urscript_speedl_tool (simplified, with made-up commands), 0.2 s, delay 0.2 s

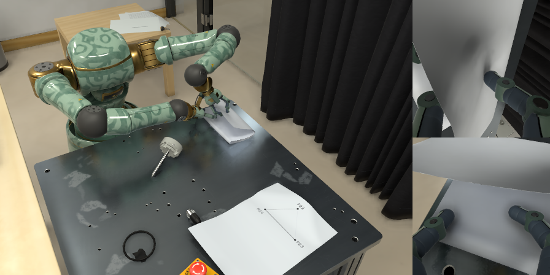R 5 753 1050, 55 53 65, 76 0 -65, 40, tips 0 -25 96, 0 25 97. L 58 718 1005, 54 84 9, 75 -52 41, 0, tips 0 7 95, 0 -4 96. Camera 761, 0 63 77, 100 0 0

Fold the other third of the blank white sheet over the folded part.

right: speedl(in_tool([0.000, 0.000, 0.000, 0.00, 0.00, 0.00]), a=5)
right: rq_move(126)
right: set_thumb([0.000, 0.000, 0.000])
right: set_index([0.000, 0.000, 0.000])
left: speedl(in_tool([0.000, 0.000, 0.000, 0.00, 0.00, 0.00]), a=5)
left: rq_move(246)
left: set_thumb([0.000, 0.000, 0.000])
left: set_index([0.000, -0.011, 0.010])
